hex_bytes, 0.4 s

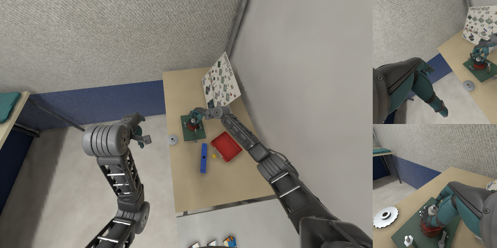R 48 744 413, -42 88 -22, -46 0 89, 21, tips 15 21 124, 15 71 126, 7 44 74, -10 41 66. L -182 468 203, 0 100 0, 15 0 -99, 96, tips 15 12 123, 21 -106 124, 4 -106 125, -13 -107 122. Base. Head -9 63. Camera 848, 0 89 46, 100 0 0

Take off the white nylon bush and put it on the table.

800800800800800800DE4802837801802795802800800800800800800800800800800800800000800800800800800800800800800800800800800800800800800
